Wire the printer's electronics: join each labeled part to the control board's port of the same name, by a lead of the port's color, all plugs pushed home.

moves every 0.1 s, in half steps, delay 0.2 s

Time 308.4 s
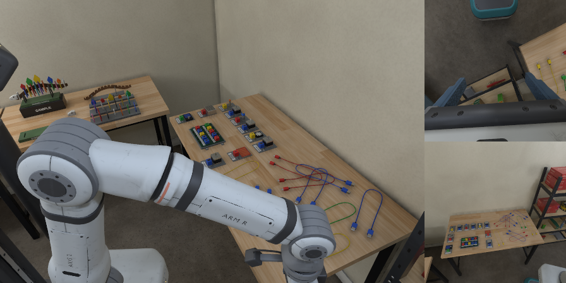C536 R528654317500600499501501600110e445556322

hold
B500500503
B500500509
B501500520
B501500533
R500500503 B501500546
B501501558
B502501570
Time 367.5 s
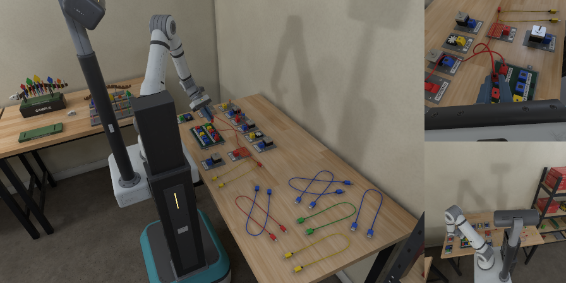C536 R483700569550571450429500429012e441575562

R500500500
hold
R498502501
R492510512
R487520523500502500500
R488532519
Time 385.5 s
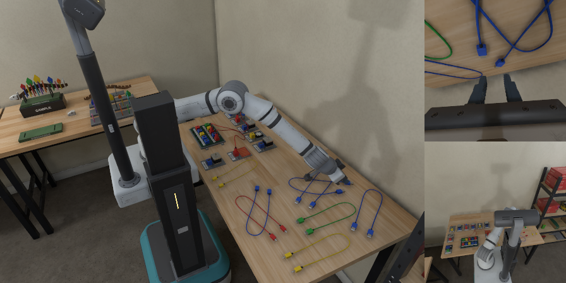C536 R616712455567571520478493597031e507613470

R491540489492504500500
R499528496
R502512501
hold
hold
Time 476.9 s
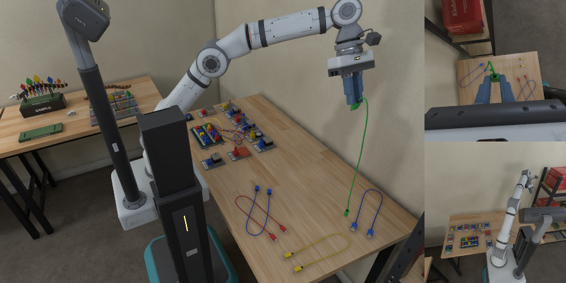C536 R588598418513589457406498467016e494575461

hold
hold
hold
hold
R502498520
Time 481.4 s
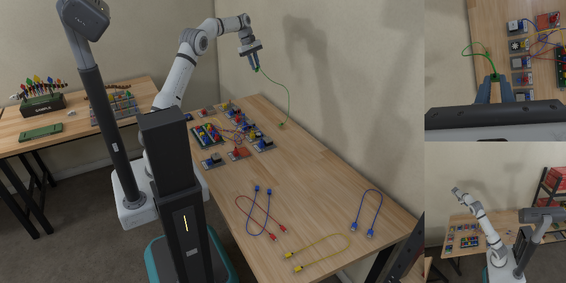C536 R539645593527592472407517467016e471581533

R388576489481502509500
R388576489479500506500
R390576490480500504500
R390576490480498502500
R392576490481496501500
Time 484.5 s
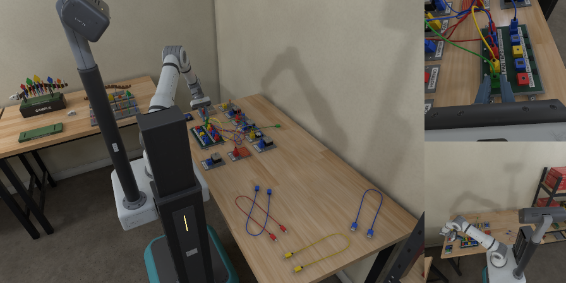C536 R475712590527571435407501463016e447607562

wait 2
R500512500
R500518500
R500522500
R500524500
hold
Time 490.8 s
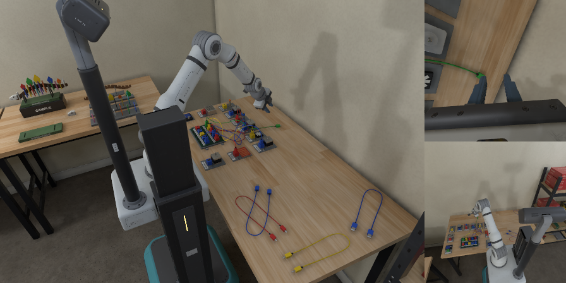C536 R565698585545582534548445568031e488585522

R564532482451462483500
R553528485451458481500
R535528488451458483500
R524532490453460484500
R514536494460466488500
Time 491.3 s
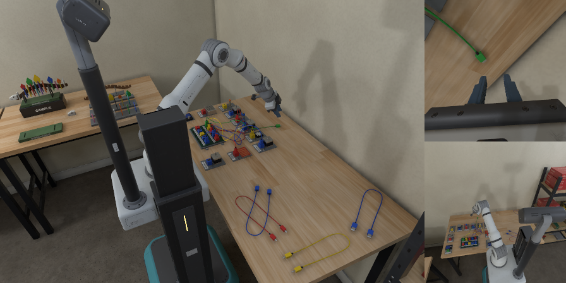C536 R579705581549586515520472594031e495596527

R506532495469474491500
R501518498483486495500
hold
R500498500
hold
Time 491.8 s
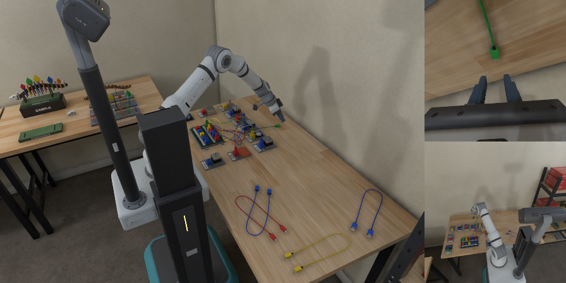C536 R581712580553584504496499600031e497602531

R496502501500500500500
R480512502499496502500
R463524504499492504500
R461536505497490503500
R469542505497492503500
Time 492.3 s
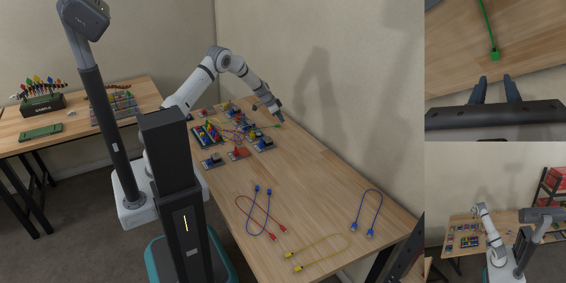C536 R579713580553585504494499600031e496601532

R487538502
R498526499
R502514499
hold
hold
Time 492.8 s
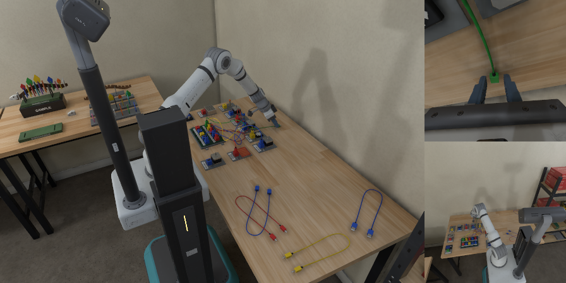C536 R574722581551586505489500599031e497605534

R500498500500500500469
hold
hold
hold
hold
hold
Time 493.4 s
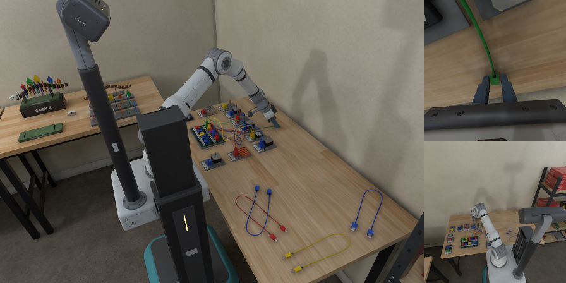C536 R574722581551586505489500599016e497605534

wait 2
R500482500
R498462499503502503500
R493438502508512507500
R485426502515522511500
R462420509518526516500
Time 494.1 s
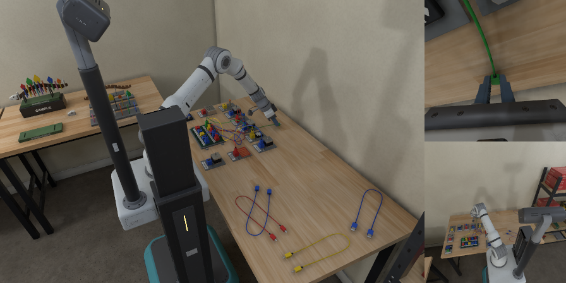C536 R574717581550586506491499600016e495600532

R435422514520526523500
R406434522522524532500
R383446527523522540500
R369458531524520545500
R364466534525520549500
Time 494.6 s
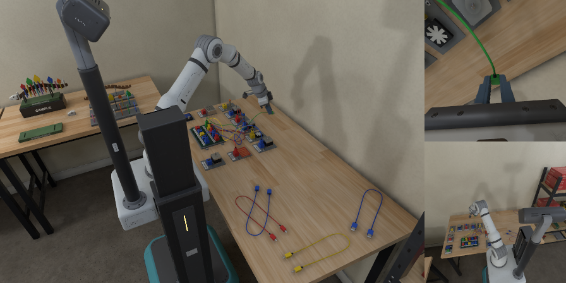C536 R561699583537592511513484598016e487588527

R362474535526518552500
R360480535526518552500
R360486535526518552500
R362490535525518554500
R364492536527518554500
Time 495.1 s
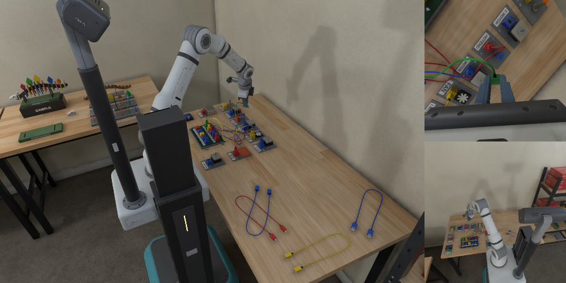C536 R523691593497595531542473587016e475576522

R364494534525518554500
R362502533524520553500
R364510534522522551500
R367518533521524548500
R367520533518524545500
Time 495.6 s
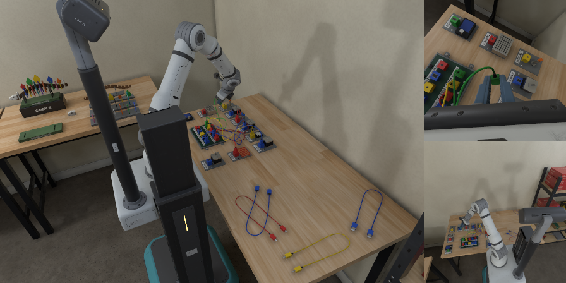C536 R488689602464576554567481572016e471575524

R369516533516524538500
R371508532515524532500
R376498529516524524500
R387492526514520517500
R405498523512516510500
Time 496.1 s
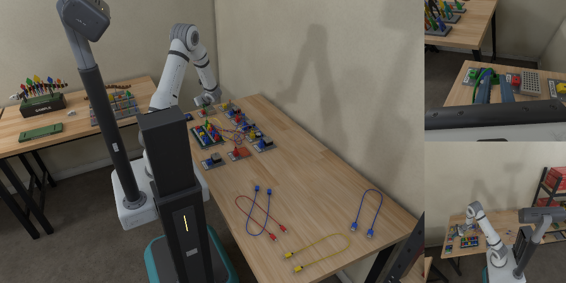C536 R455692610456553573584497554016e461577534

R428510518508514507500
R457528512503516503500
R479542506499516502500
R493542502498510501500
R499534502
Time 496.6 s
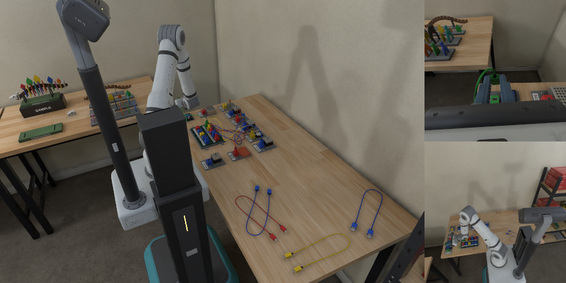C536 R436694615463544582591499542016e450580540

R500518500
hold
hold
hold
hold
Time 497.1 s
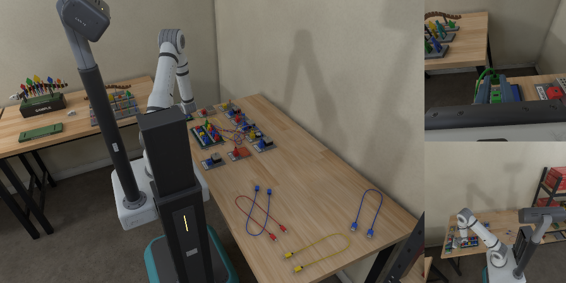C536 R435701616466545583593500538016e450585546

R499510498
R497522495
R497536495
R499540498
R500538500
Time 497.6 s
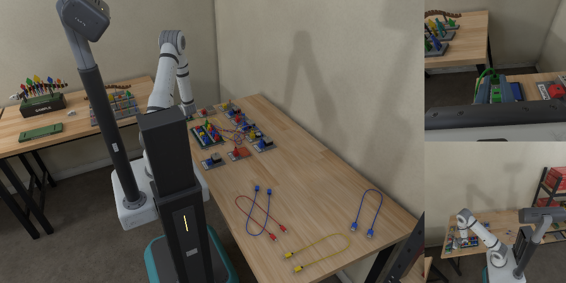C536 R435705615466545583593500538016e450588548

R500530500
R500520500
R500514500
R500512500
R499514502
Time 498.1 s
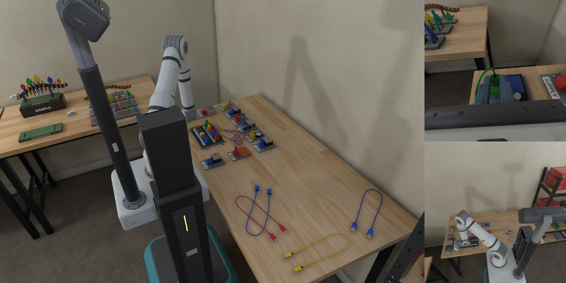C536 R435712615466544583593500538016e451594553

R499512502
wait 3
R499508502
R501508502
R503508503
R503508505
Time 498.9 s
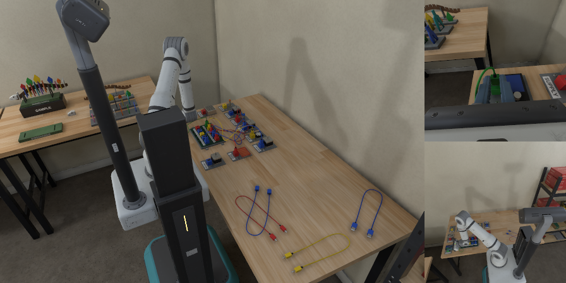C536 R435712615466544583593500538016e452595554

R500508506
R498508506
R496508505
R495508503
R496508499
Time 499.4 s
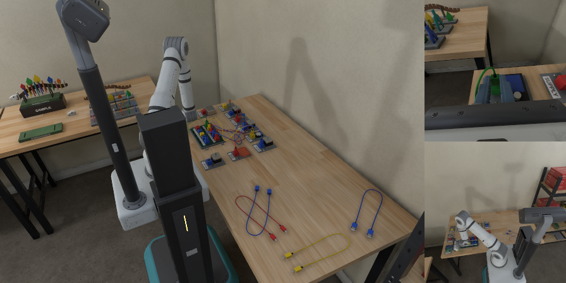C536 R435712615466544583593500538016e451595554

hold
R499508498
R501508498
R502508499
R504508501
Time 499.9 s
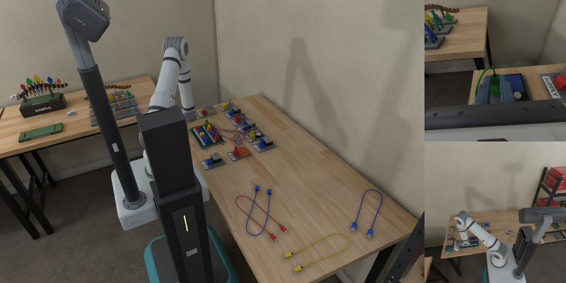C536 R435712615466543584593500538016e452595554

R503508503
R501510502
R499510502
hold
hold
hold
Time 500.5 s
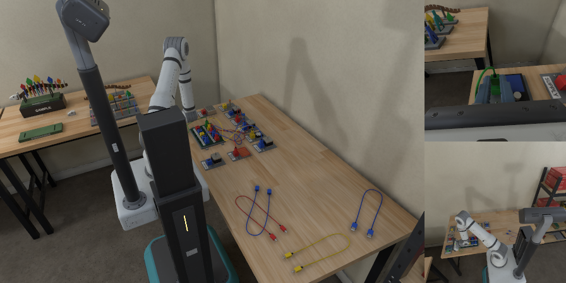C536 R435712615466543583593500538016e452595554

R499500502
R499488502
R499472502
R499456502
R502450501500500500500
R503452503
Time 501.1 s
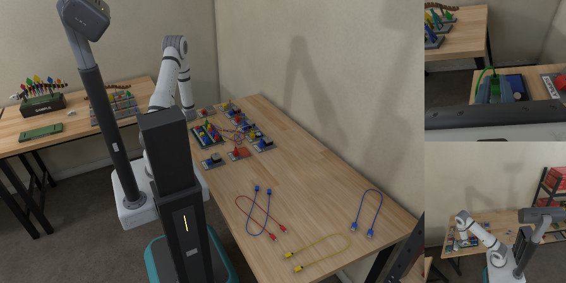C536 R435709615466545583593500538016e450590550

R503466503
hold
hold
hold
hold
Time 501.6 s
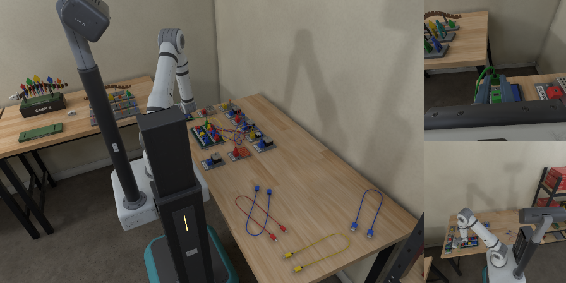C536 R436701616467546583593500538016e450584545

hold
hold
hold
hold
R497512497
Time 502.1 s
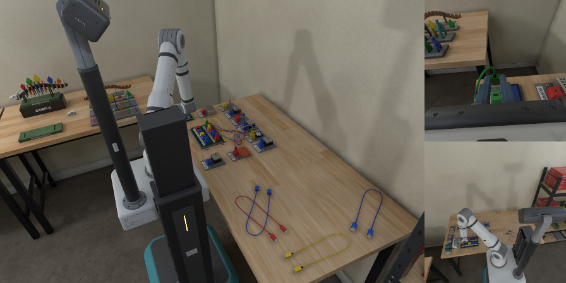C536 R436701616467545583593500538016e450584545

R495524496
R496536499
R500540500
R501538498498500499500
R500530500
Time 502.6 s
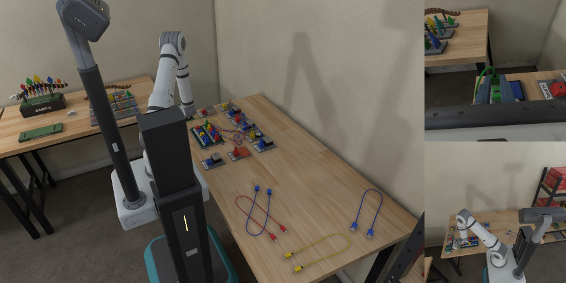C536 R435708615466546582593500538016e450590550

R500520500
R500516500
R500514500
R500514500
R500514500
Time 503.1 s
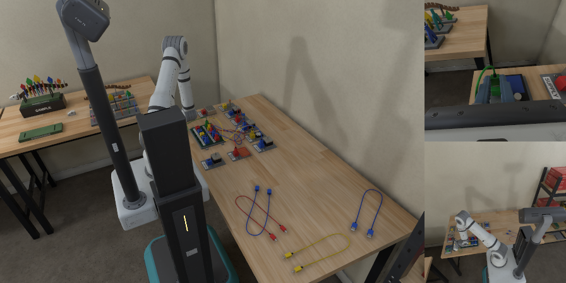C536 R435712615466545583593500538016e451594553

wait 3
R500510500
R500508500
R502508501
R504508501
R503508503
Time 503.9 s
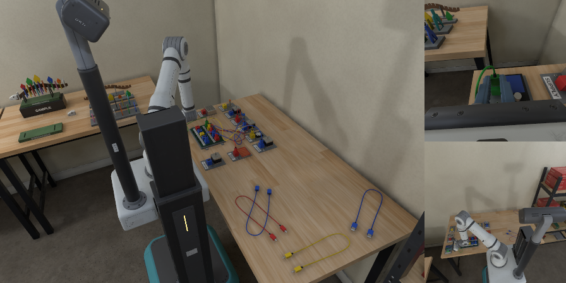C536 R435712615466545583593500538016e451595554

R501508504
R499508504
R495508503
R496508501
R496508499
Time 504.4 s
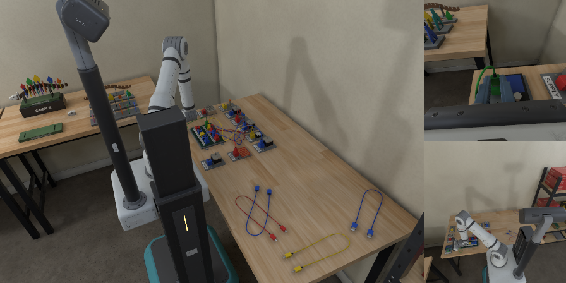C536 R435712615466545583593500538016e451594553

R497508497
R499508496
R501508496
R503508497
R504508499
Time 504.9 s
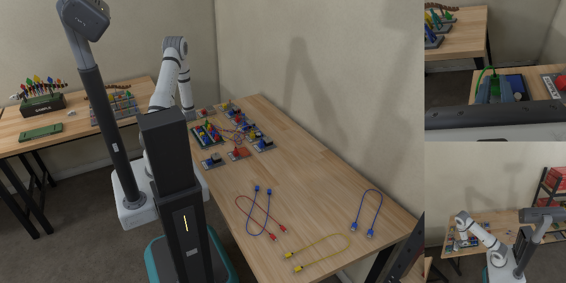C536 R435712615467545583593500537016e451595554

R504508501
R502510501
R500510500
R500512500
hold
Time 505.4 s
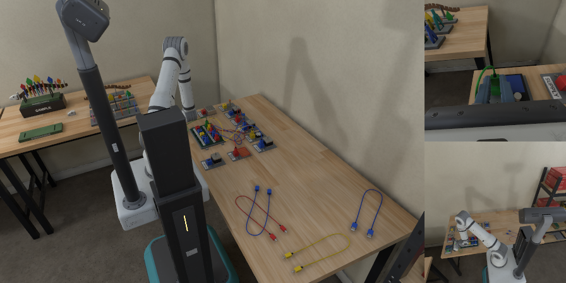C536 R435712615466545583593500538016e451595554

hold
R500500500
R499488502
R499472502
R500456500
R502448501
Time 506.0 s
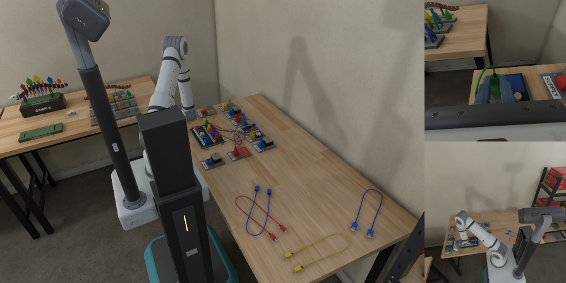C536 R435712615467547582593500537016e450592551

R505454504
R503468503
hold
hold
hold
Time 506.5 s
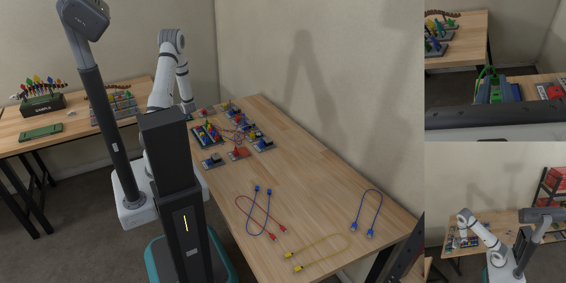C536 R435701616467546582593500538016e449584545

hold
hold
R498512499506500502500
R499524498511498503500
R499536498
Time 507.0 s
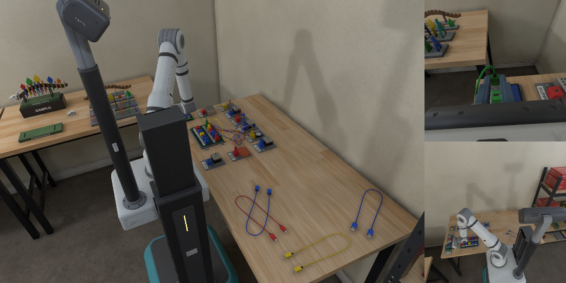C536 R435702616466545583593500538016e450585546

R500540500503500503500
R498538499
R500530500
R500520500
R500514500
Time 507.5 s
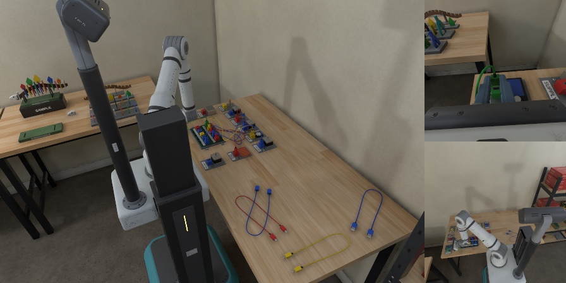C536 R435711616465541584592500538016e452595554

R500516500
R499516502
hold
R499516502
hold
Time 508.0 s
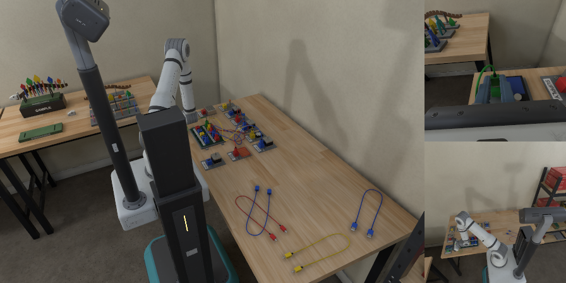C536 R435712615465539585592500538016e453597555

hold
R501512502
R501508502
R503506503
R505506504
R503506505
R500506506
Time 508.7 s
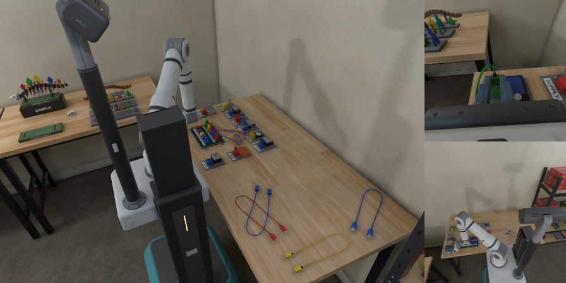C536 R435712615465540585592501538016e453597555

R498506506
R497506503
hold
R496506499
R499506498
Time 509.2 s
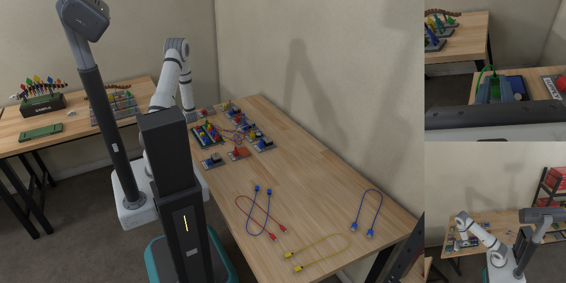C536 R435712615465540585593500538016e452597555

hold
R502506499
R504506499
R504506501
R505506504
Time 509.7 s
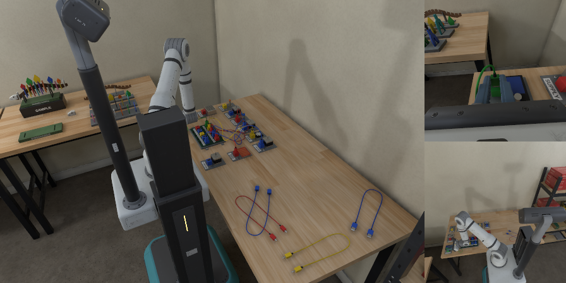C536 R435712615465540585592500538016e453597555

R503508503
R501510502
hold
R499512502
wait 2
R501516502
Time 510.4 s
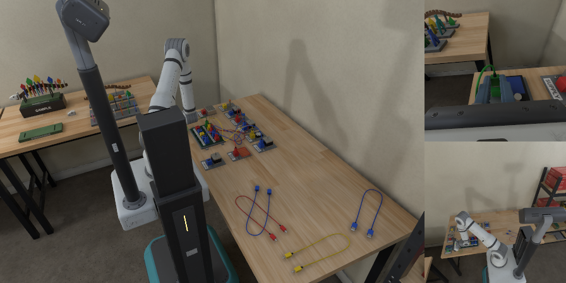C536 R435712615465539585592500538016e453597555

R501520502
hold
hold
hold
R499522502
R499524502
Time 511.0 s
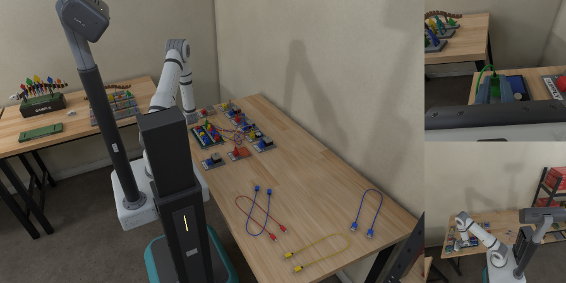C536 R435713615464539585592500538016e453598556

R499528502
R499526502
hold
hold
R499524504
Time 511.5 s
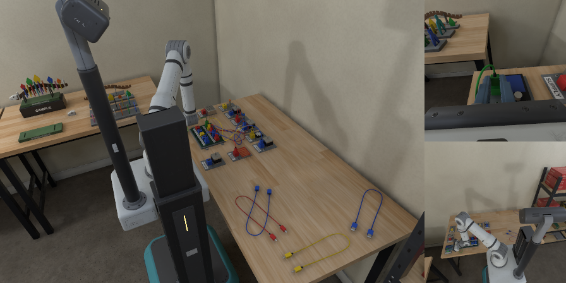C536 R435714615464537586592500538016e453600557

hold
R499522504
R499512504
R499502504491500495510
R499500504493500496508
hold
R500500500498500499500
R500494500
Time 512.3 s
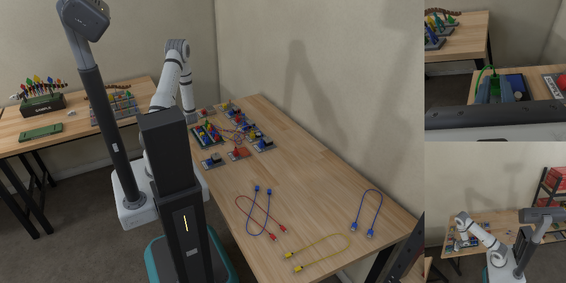C536 R435714616465541584592500538024e452598556

R499472504
R496452507
R496462505
R499488502
R499504502
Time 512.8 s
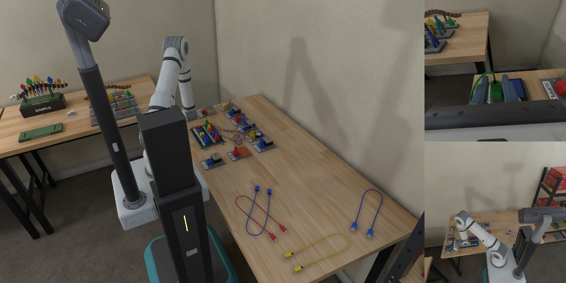C536 R434707616465541584592500538024e451592551

R500502500500500500486
hold
hold
hold
hold
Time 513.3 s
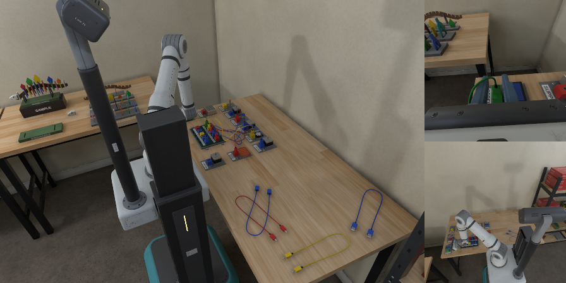C536 R434707617465541584592500538015e451592552

hold
hold
R500506500
R500514500
R500518500
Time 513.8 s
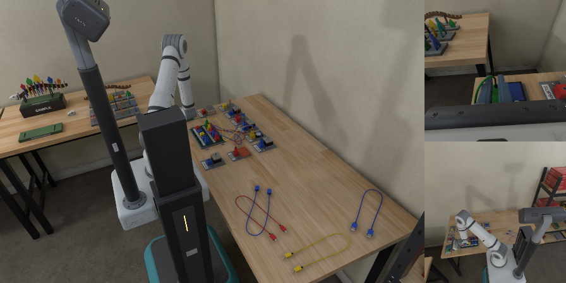C536 R434707617465541584592500538010e451592552

R500518500
R500516500
R501522498
hold
hold
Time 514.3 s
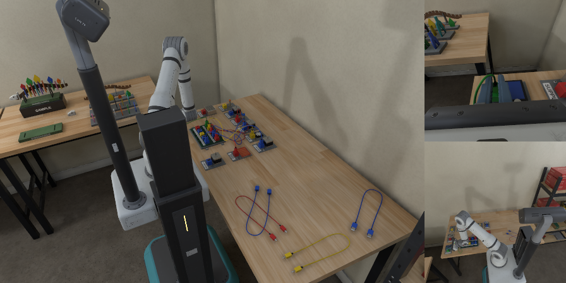C536 R434710617465540585592500538010e452595554

hold
R506502479494500498515
R515482458
R525466439
R529460432496500499514
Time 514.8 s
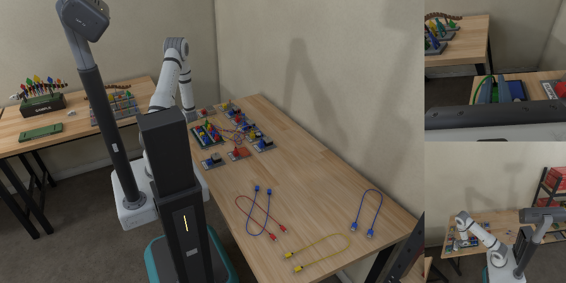C536 R435710614465540585592500538013e453593552

R518476453
R507492483
R500502500500500500500
hold
hold
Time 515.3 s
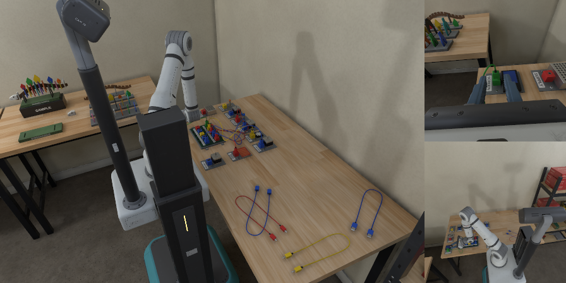C536 R440704604465541584592500538031e457587546

hold
R508490481
R517478459
R525468437
R529466432
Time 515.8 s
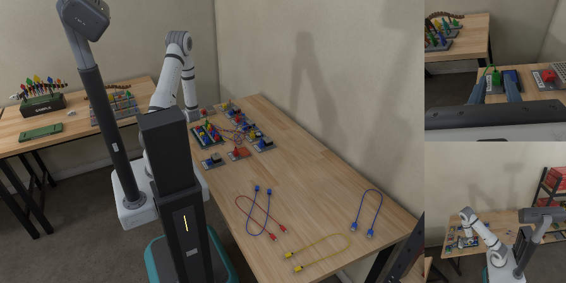C536 R441703601465541584592500538031e459585543

R529462452
R526460477500498500500
R528458483499492496500
R536458471497482489500
R539468447494466477500
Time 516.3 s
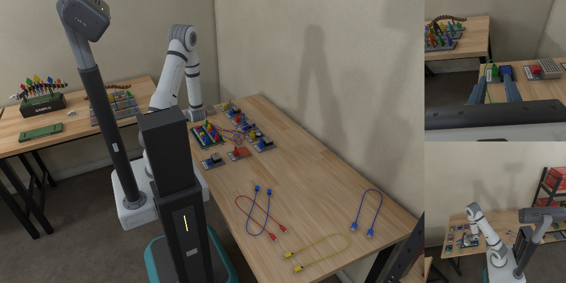C536 R447693589465541584592500539031e464575530

R537484428491454468500
R535496421489448461500
R531502419488446457500
R529504425489446455500
R529504432489448455500
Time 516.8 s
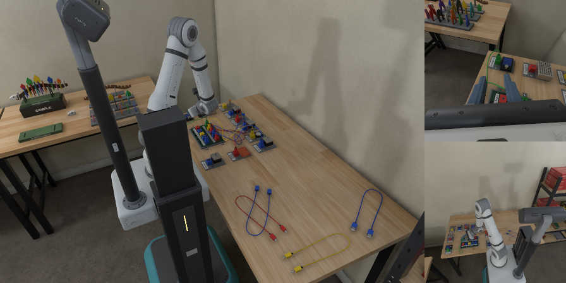C536 R457688573451557566571482568031e465566511

R535504440489450453500
R542504446490450451500
R551504457492450452500
R556502467492450452500
R561502472491452453500
